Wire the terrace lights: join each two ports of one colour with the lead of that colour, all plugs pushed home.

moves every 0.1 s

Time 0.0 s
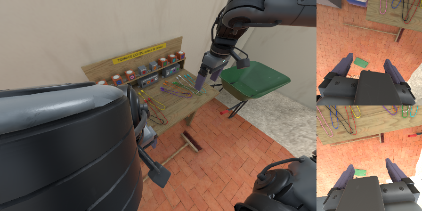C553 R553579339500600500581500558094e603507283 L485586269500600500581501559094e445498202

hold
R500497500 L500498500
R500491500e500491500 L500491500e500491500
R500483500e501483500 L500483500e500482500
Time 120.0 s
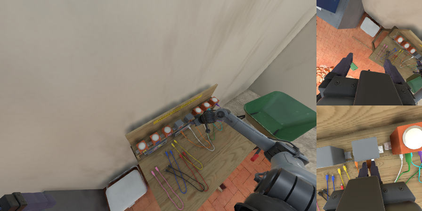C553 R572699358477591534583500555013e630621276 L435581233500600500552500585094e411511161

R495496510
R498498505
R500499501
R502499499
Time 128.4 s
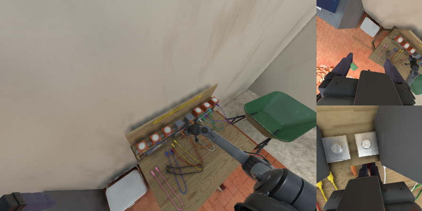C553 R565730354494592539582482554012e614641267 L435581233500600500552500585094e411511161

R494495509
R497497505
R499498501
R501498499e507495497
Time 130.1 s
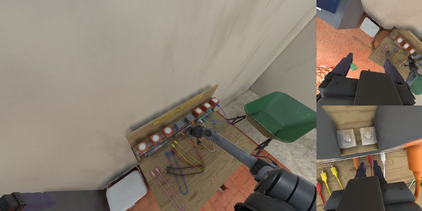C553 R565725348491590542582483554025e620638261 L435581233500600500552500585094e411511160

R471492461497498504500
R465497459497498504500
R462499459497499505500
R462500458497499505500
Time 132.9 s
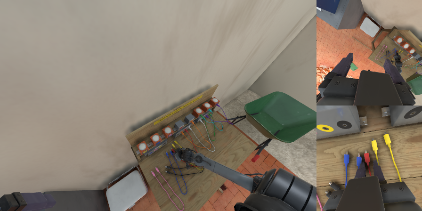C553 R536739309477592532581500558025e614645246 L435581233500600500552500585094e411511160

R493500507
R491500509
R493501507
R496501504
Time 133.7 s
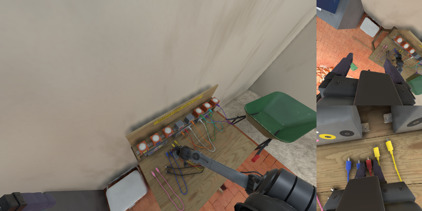C553 R533739312477592532581500558020e611647248 L435581233500600500552500585094e411511160

hold
hold
hold
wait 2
R501493501
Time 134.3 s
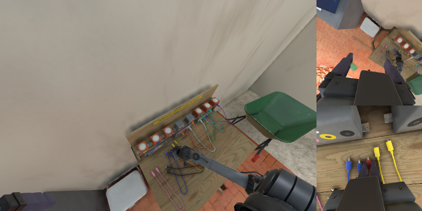C553 R533739312477592532581500558012e611647248 L435581233500600500552500585094e411511160

R501484501
R503472502
R505463505
R511458510500501500500
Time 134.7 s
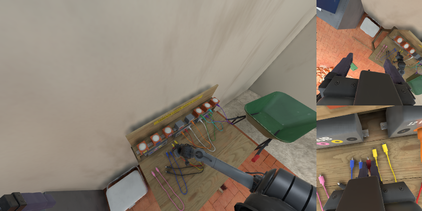C553 R534728313477592532581500558012e615644247 L435581233500600500552500585094e411511160

R517458515e513491499
R523462519500501500500e511492502
R527467523499502500500e508494504
R529470524e507494508
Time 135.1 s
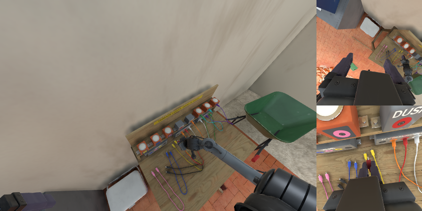C553 R544711321477592533583500556012e620641247 L435581233500600500552500585094e411511160

R529471525500501500500e508493513
R523476526500501500500
R515481526
R504490522
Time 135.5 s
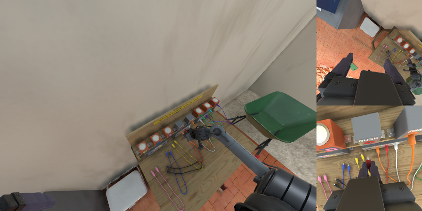C553 R554700332478592533583500555012e622638254 L435581233500600500552500585094e411511160

R497497516
R495500508500501500500
hold
hold
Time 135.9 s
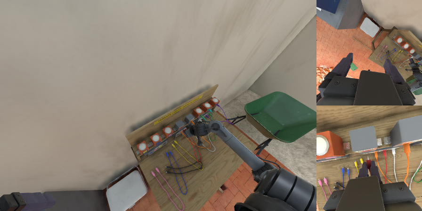C553 R553699337478592533584500555012e620639258 L435581233500600500552500585094e411511160

hold
hold
R497500504
R494500508
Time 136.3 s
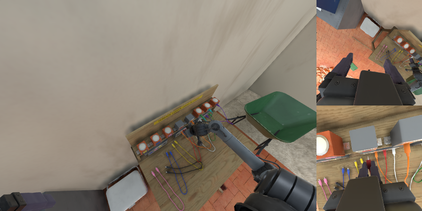C553 R552699337478592533584500555012e620639259 L435581233500600500552500585094e411511160

R494500510
R495500509
R494499508
R494498509
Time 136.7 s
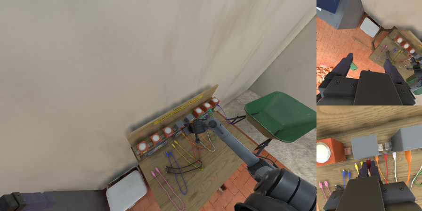C553 R550699341478592533584500555012e617640263 L435581233500600500552500585094e411511160

R493498511
R492497513
R491497514
R491496513
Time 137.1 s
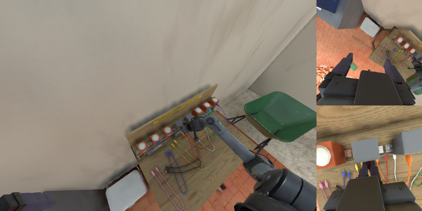C553 R549699343479593531583500555012e614640267 L435581233500600500552500585094e411511160

R491495514
R492495513
R494496509
R497498504
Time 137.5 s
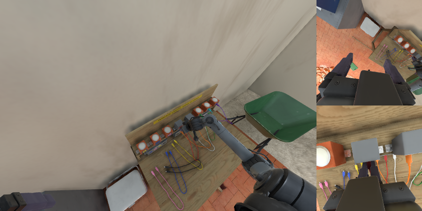C553 R549699343480593531583500555012e614640268 L435581233500600500552500585094e411511160

R499498502
R500499500
hold
hold
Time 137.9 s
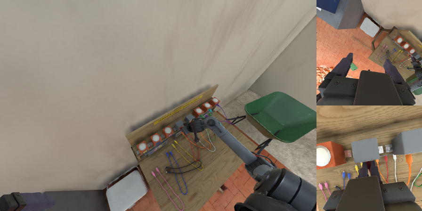C553 R549699342478592533584500555012e616640264 L435581233500600500552500585094e411511160

hold
R500498500500500500513
hold
hold
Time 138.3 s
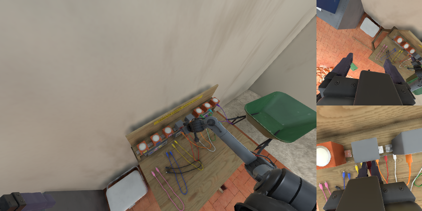C553 R549699343479592533584500555022e616640265 L435581233500600500552500585094e411511160

hold
R500501499
hold
R501498499
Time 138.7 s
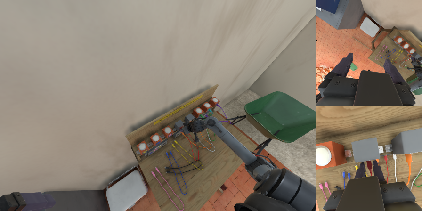C553 R549699342478592533584500555025e616640265 L435581233500600500552500585094e411511160

R503491496
R501485491501499500500
R494480483501498501500
R487488478501496501500
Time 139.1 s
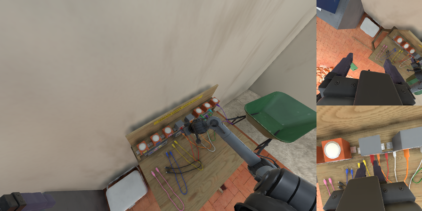C553 R548692337477591534582500557025e618639263 L435581233500600500552500585094e411511160

R483509480502494501500
R484530484502493502500
R490543490502493502500
R495547495502493502500
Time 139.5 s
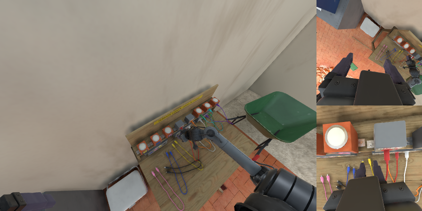C553 R542706331471590533576500565025e618641255 L435581233500600500552500585094e411511160

R497546497502494502500
R498538498502495502500
R499528499502496501500
R500517500
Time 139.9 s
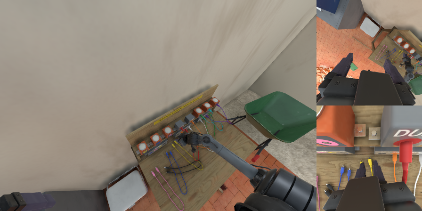C553 R541721330467589533571500570025e617642252 L435581233500600500552500585094e411511160

R500507500501499500500
hold
R500500500
hold
R499502500
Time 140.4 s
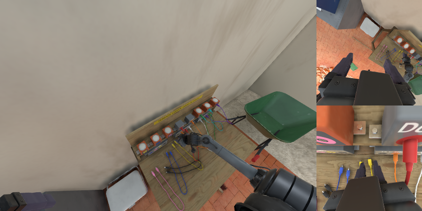C553 R541722330467588534571500570025e617642252 L435581233500600500552500585094e411511160

R499508500
R499515501
R499523502500501500500
R499528502
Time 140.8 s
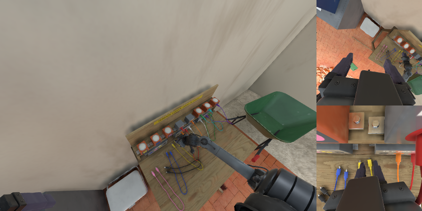C553 R541728331467588534571500570025e614644253 L435581233500600500552500585094e411511160

R499526500
R500521499
R501516500
R500510500
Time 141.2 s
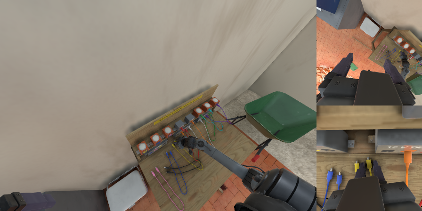C553 R541738331467588534571500570025e610646253 L435581233500600500552500585094e411511160

R500504500
hold
R500501500500500500475
hold
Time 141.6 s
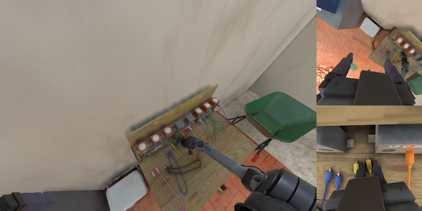C553 R540739331467588534571500570025e610647253 L435581233500600500552500585094e411511160

hold
hold
hold
hold
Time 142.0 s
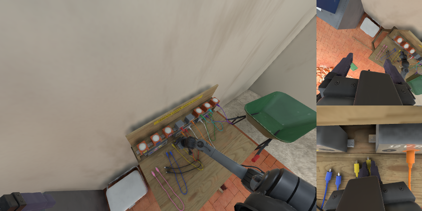C553 R540739331467588534571500570012e610647253 L435581233500600500552500585094e411511160

hold
hold
R500492500
R500481500
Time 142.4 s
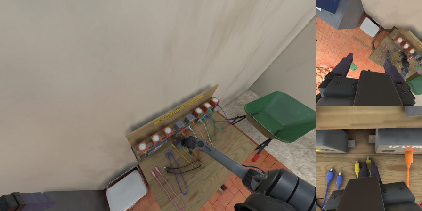C553 R540736331467588534572500570012e611646253 L435581233500600500552500585094e411511160

R497468497500501500500
R492458493500502500500
R484457486500504500500
R477462480500506500500
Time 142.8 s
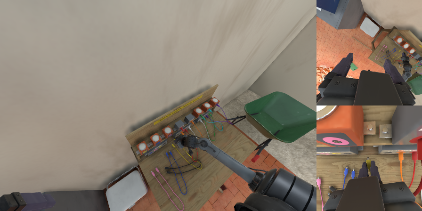C553 R536719326469588536575499566012e615644249 L435581233500600500552500585094e411511160

R468476472500507500500
R463491467500506500500
R461504465500506501500
R465513468500506501500
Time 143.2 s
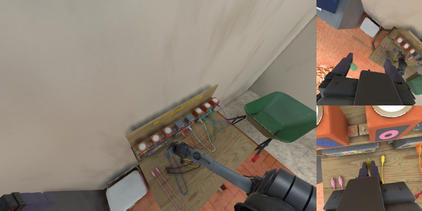C553 R520716312472588538581500559012e610647244 L435581233500600500552500585094e411511160

R473523476500505500500
R481530487500504499500
R489527496e486506507
R495519501
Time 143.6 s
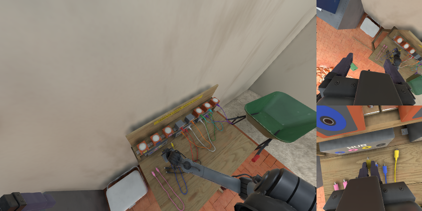C553 R512728307475588539583500555012e604651246 L435581233500600500552500585094e412511160

R499510502
hold
hold
hold
R497500505
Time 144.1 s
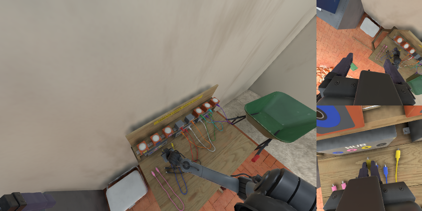C553 R512729307475588539583500555012e602651247 L435581233500600500552500585094e411511160

R495499509
R493499510
R494500509
R495500509
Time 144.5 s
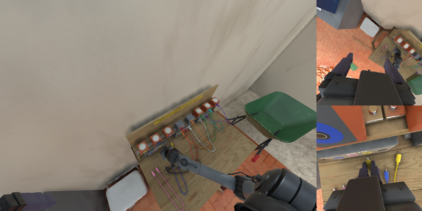C553 R510729311475588539583500555012e599652248 L435581233500600500552500585094e411511160

R495499509
R495499509
R494499508
R493498510
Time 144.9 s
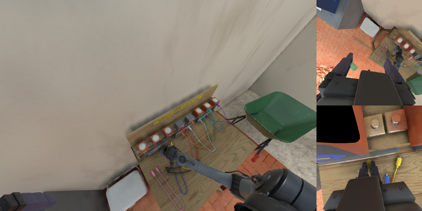C553 R508729314475589539583500555012e596653250 L435581233500600500552500585094e411511160

R492497513
R491496514
R491495513
R491495514
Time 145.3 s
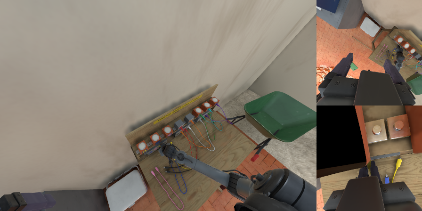C553 R507729315476590537583499555012e594654251 L435581233500600500552500585094e411511161

R492495513
R494496509
R497497505
R499498502503500503500
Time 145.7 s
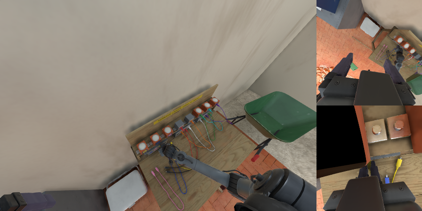C553 R507729315476590537584499555012e594654250 L435581233500600500552500585094e411511160

R500499500
hold
hold
R500498500500500500513
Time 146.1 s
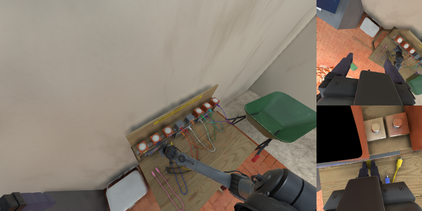C553 R507729315474589539584500555012e596654250 L435581233500600500552500585094e411511160

hold
hold
R500499500501500501500
hold
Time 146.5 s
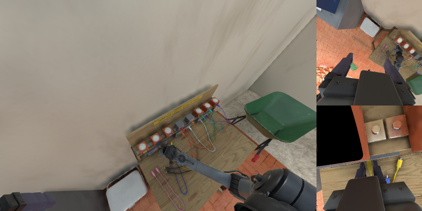C553 R507729315474588539584500555025e596654250 L435581233500600500552500585094e411511160

hold
R502496497
R504490494
R507486489500497499500
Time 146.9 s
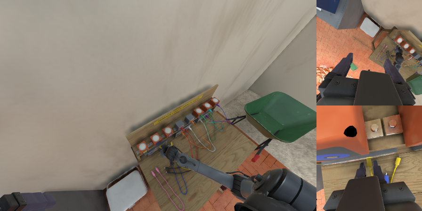C553 R508726313474588539583500555025e598653249 L435581233500600500552500585094e411511160

R508485484500491499500
R508489480499487499500
R508495479499484499500
R506499480499483499500
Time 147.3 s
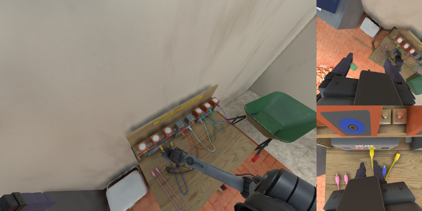C553 R512722305468589532570499572025e606650247 L435581233500600500552500585094e411511160

R506500481499482499500
R507500480499482499500e515491506
R507500480499482499500
R507500480499482498500
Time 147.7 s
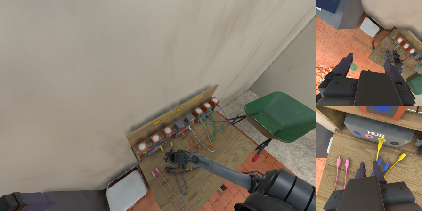C553 R515722296462590522548499588025e613646248 L435581233500600500552500585094e411511160

R506500480499483499500
R506499480499483499500
R508500480499482498500
R507500481498483499500
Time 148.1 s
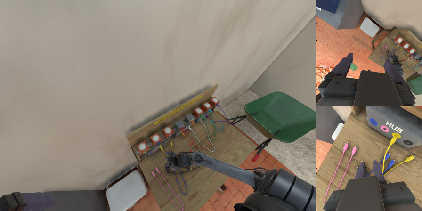C553 R518722287460591510522499597025e617642252 L435581233500600500552500585094e411511160

R506500483498484499500
R505499486499487499500
R503499490500491499500
R502500494500495500500
